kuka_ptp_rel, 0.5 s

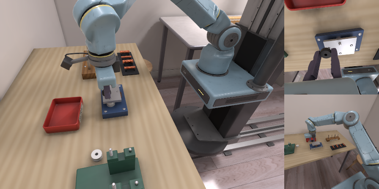R joints 2 52 51 76 -65 84 -157, 614 247 82, 1 0 -100, 7 -100 0, 26. Torso joints 410. Base. Camera 609 643 384, -20 -74 -64, -97 23 4

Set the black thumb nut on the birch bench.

PTP_REL {A1 -9.76, A2 4.17, A3 -4.31, A4 -4.33, A5 0.76, A6 -2.19, A7 36.86}
GRIP(15.6)
